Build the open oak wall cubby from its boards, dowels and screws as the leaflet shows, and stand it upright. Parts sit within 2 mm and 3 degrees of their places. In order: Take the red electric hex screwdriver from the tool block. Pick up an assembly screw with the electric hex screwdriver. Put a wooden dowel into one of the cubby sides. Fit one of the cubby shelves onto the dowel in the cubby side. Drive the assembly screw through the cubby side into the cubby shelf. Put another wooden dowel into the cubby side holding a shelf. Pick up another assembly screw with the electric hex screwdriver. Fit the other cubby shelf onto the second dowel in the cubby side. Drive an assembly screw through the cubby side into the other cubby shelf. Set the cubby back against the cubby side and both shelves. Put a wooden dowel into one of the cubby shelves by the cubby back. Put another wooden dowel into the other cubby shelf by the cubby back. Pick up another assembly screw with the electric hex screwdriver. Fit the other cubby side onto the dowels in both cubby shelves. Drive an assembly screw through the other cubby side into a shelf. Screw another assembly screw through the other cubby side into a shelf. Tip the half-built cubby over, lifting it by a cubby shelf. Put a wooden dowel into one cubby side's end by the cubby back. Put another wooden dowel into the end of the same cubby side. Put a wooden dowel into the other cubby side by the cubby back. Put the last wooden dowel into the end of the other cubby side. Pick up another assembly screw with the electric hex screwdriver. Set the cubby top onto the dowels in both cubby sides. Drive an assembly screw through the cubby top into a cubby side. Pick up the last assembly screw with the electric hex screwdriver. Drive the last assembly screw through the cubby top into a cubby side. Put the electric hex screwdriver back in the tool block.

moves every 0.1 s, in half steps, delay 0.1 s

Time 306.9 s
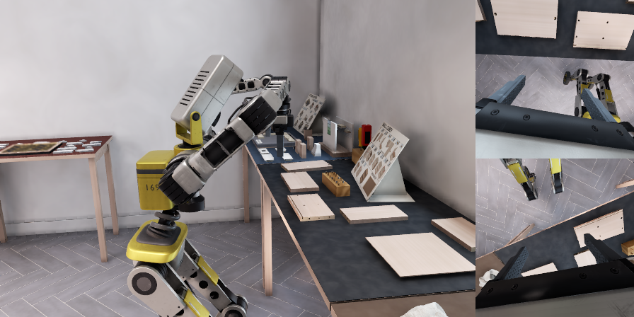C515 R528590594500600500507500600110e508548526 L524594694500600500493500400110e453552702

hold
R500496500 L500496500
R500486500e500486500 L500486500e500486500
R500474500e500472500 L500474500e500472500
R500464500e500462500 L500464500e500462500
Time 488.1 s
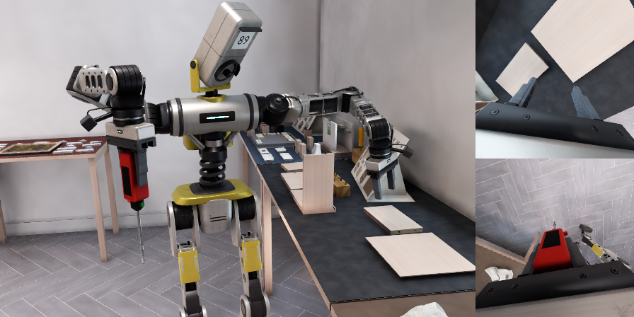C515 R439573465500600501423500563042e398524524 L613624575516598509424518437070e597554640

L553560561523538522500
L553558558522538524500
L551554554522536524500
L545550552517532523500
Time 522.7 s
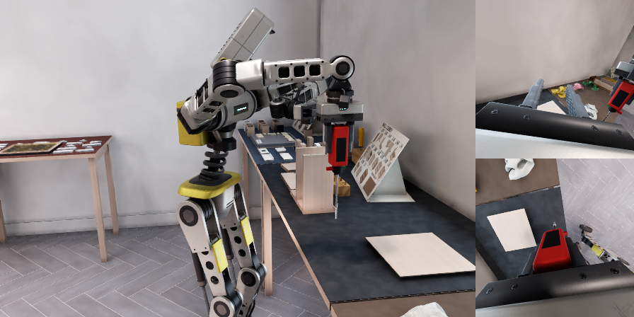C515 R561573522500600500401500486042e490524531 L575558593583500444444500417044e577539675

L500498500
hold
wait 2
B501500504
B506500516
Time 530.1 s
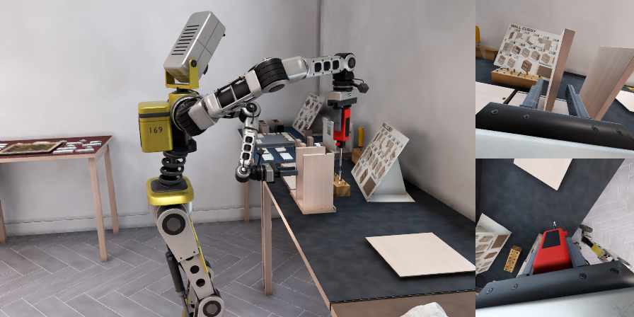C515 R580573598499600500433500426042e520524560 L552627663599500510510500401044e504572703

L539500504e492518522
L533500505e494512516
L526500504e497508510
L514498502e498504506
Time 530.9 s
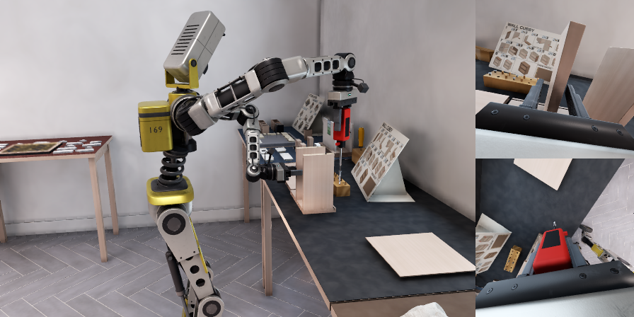C515 R580573598500600500433500426042e520524560 L561627664599500510510500401044e502575709

L500500500500500500460
L500500500500500500485
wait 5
L500502500
hold
hold
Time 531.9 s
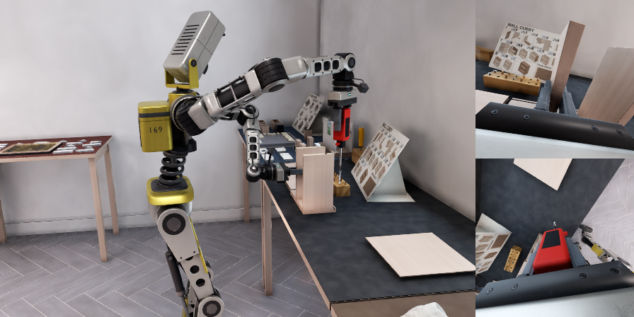C515 R580573598500600500433500426042e520524560 L561627664599500510510500401016e502576709

L500486500503498500500e498502509
L500470500507498498500e496502517
L499454502518496492500e497500513
L499446502526492485500e499500504
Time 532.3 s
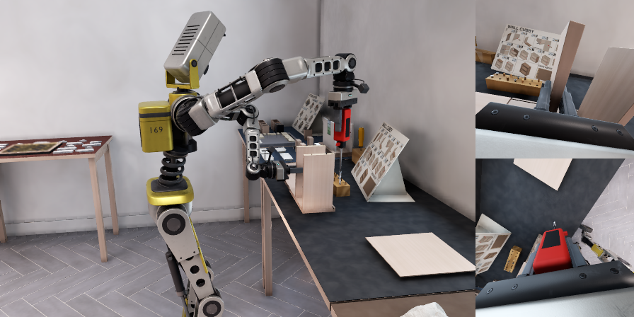C515 R581574598499600500433500426042e520524560 L561625664599501512512505401016e502576711

L498448499529492485500e498508499
L500452497530492486500e496514502
L498456499530492486500e493518505
L496462499532490488500e493520505
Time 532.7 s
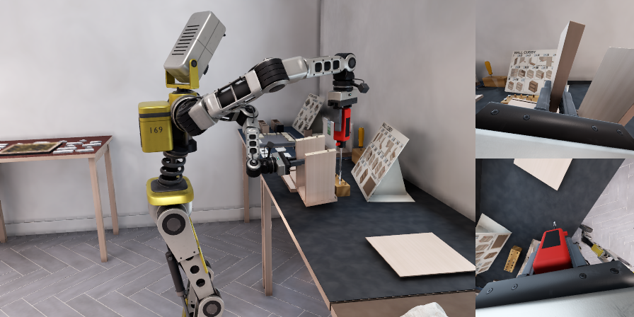C515 R580573598499600500433500426042e520524560 L561615664598490517519528406016e501577712

L497466497533492489500e493522502
L495472496533492489500e492524501
L494478495533492489500e491526498
L494484495535492490500e490528499
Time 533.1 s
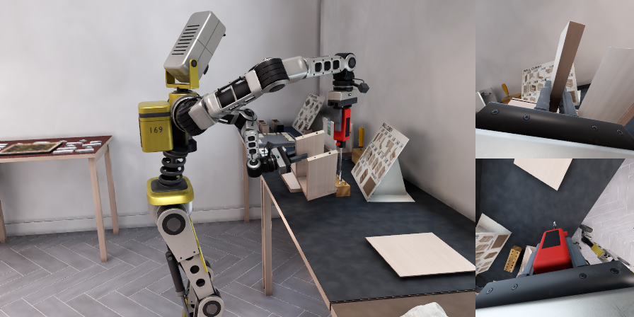C515 R580573598499600500433500426042e520524560 L560609664596479520528550418016e500581713

L495488493535492490500e490530497
L495492493533492492500e488530495
L492494491535492493500e487530497
L492496491536490492500e487530497
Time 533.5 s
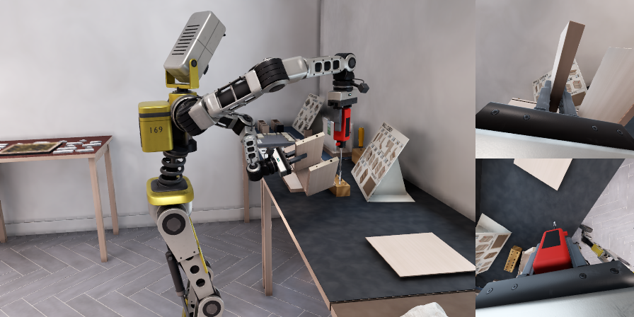C515 R580573598499600500433500426042e520524560 L559608662594471520535568436016e497587713

L494498489536492494500e484534497
L494498489536492494500e484530500
L494498492536492494500e484526500
L494498489538492496500e484524500
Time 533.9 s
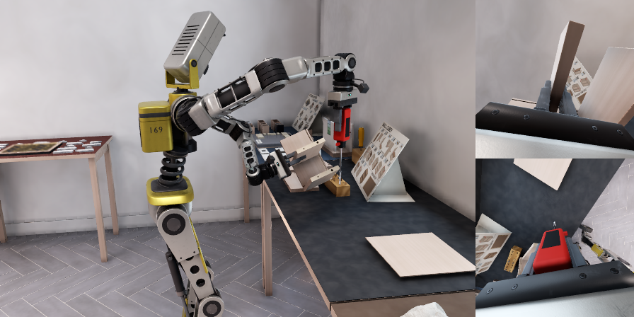C515 R580574598499600500433500426042e520524560 L558609660592464517540582460016e494594713

L492498488537492497500
L492500488537490497500
L495498488537492497500e497508497
L495498488539492497500e494510500
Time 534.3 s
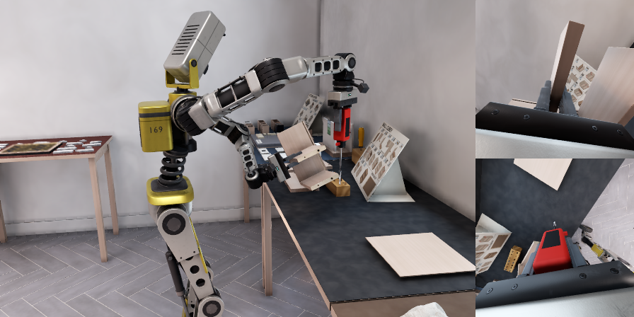C515 R580574598499600500433500426042e520524560 L557610658591460514542590486016e492598712

L492500491540492500500
L492500488540492500500
L494502489538490501500
L495500488538490501500
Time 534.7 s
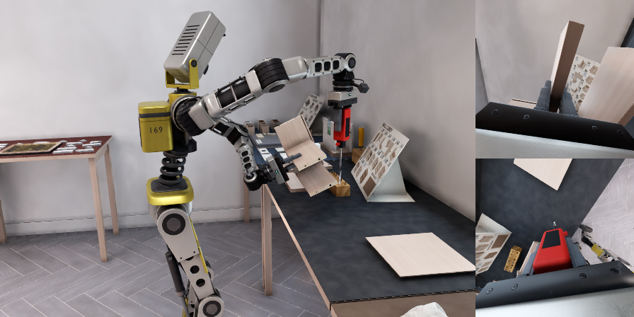C515 R580574598499600500433500426042e520524560 L555611656591459508540591514016e491599713

L495500488538492501500
L495502490538492501500e497502503
L495504490539490504500
L495504490539490504500
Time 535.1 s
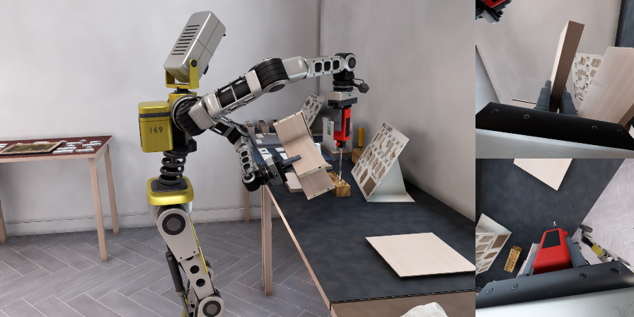C515 R580574598499600500433500426042e520524560 L554613653592461504534585540016e491598712

L495500490539490504500
L495502490539490507500
L495504490539490507500
L497506492539490507500
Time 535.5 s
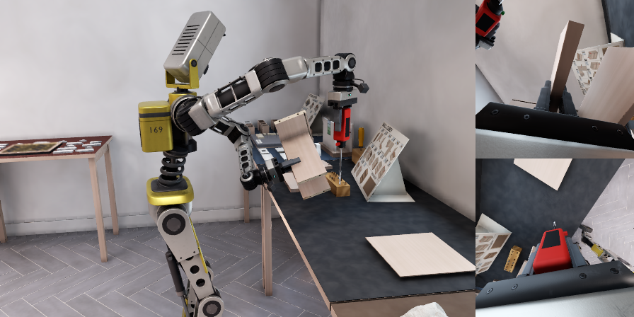C515 R580574598499600500433500426042e520524560 L553615651594467501525573564016e492597713

L497506492539492507500e510488495
L495506493538492509500e511486494
L497510495538490509500e509490492
L497514495536490510500e506494490
